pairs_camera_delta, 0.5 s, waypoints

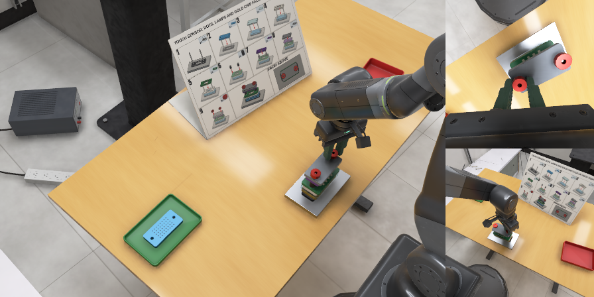R 273 9 1202, 1 61 80, -91 33 -24, 23. Base. Camera 1863, 0 -60 -80

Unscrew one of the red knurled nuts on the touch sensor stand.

position x=+0 y=+1 z=+0 rotation rx=-0.3 ry=-41.2 rz=-53.9 grip=-4 | base forward=+0 left=-1 turn_left=+0.0
